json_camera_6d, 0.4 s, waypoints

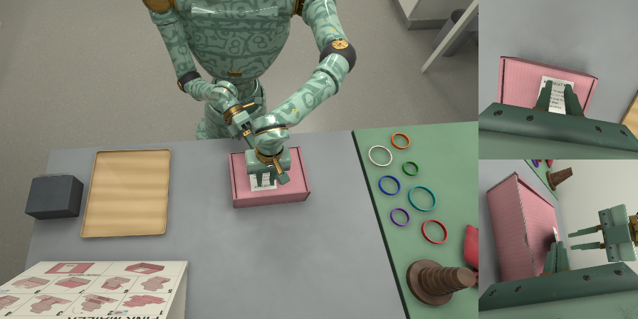R 57 -20 897, 51 85 -15, 5 -20 -98, 0. L 74 60 841, 2 60 80, -99 10 -6, 24. Base. Camera 911, 2 -45 -89
{"right": {"position": [0.057, -0.020, 0.897], "rotation": [0.857, -0.495, 0.146, 0.050, -0.202, -0.978], "gripper": 0.000}, "left": {"position": [0.074, 0.060, 0.841], "rotation": [0.113, 0.794, -0.598, -0.993, 0.100, -0.055], "gripper": 0.024}, "base": [0.000, 0.000, 0.000]}

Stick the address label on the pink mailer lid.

{"right": {"position": [0.057, -0.019, 0.909], "rotation": [0.859, -0.500, 0.112, 0.060, -0.118, -0.991], "gripper": 0.000}, "left": {"position": [0.071, 0.070, 0.879], "rotation": [0.121, 0.825, -0.552, -0.993, 0.106, -0.059], "gripper": 0.024}, "base": [0.000, 0.000, 0.000]}
